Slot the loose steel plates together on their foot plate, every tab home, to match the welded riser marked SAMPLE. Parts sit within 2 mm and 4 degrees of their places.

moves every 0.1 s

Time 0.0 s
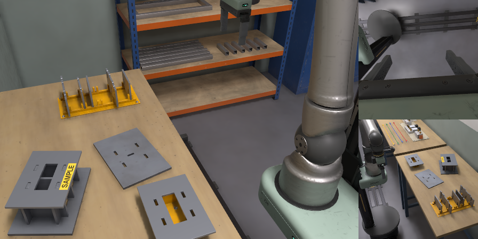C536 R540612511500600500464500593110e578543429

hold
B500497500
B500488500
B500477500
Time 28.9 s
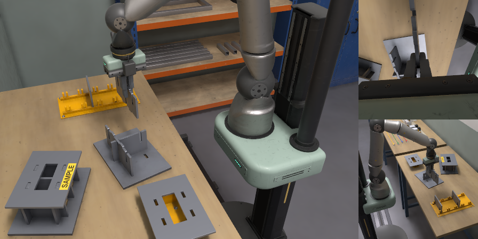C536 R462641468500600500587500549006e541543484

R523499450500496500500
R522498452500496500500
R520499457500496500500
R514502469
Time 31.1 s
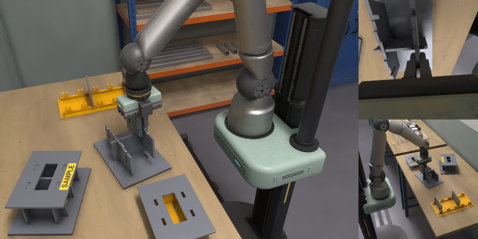C536 R473657444500600500584500554006e537544478

R500512500
R500511500
R500510500
R500508500
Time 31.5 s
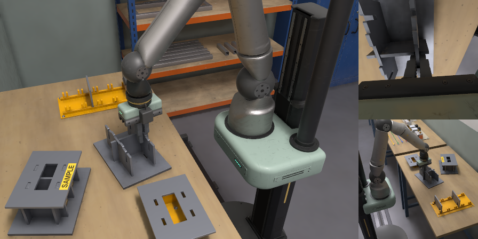C536 R473663444500600500584500554006e533545477

R500506500
hold
hold
R500501500500500500516
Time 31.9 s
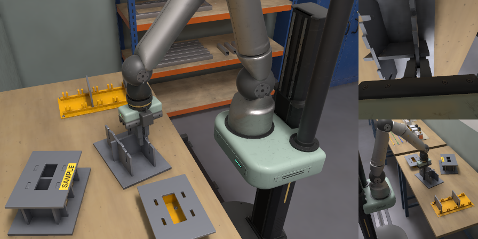C536 R473665444500600500584500554006e532546477

hold
hold
hold
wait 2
R500493500
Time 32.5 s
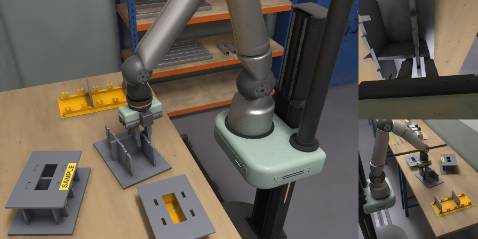C536 R473665444500600500584500554022e531546477

R500485500
R500474501
R499467504
R497470513500501500500
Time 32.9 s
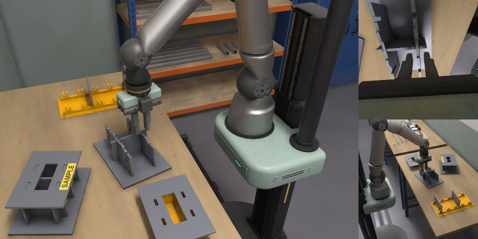C536 R472652446500600500584500554022e539544479

R494478522
R490488534500502500500
R488496544500503500500
R487499548500504500500
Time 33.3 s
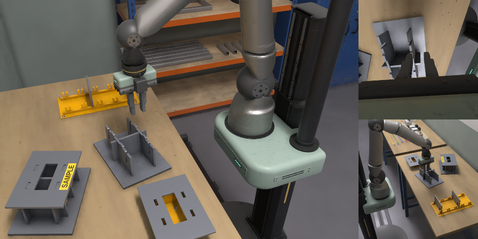C536 R468648462500600499586501551022e543543482

R487500549501504500500
R487500549501503500500
R486500549500503500500
R487500549500504500500
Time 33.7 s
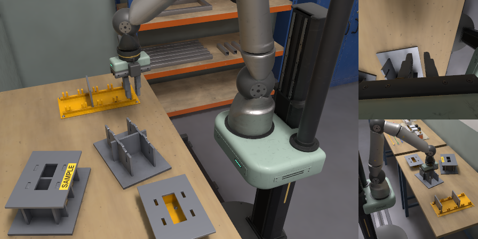C536 R462648484500600499589500546022e540543485

R487501549501504500500
R487500550501503500500
R486500550500503500500e484504514
R486500549500504500500
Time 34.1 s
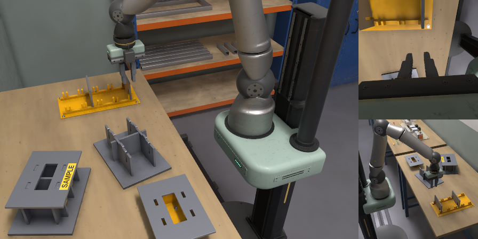C536 R456648507500600499591500541022e534545489

R487500549501504500500
R488500545501503500500
R489500540500503500500
R492502530
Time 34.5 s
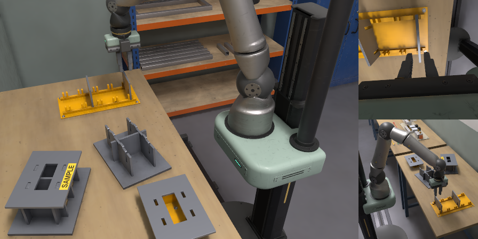C536 R450648526500600500593500536022e526548495

R495504518
R498503508501501501500
hold
R500499499500500500500
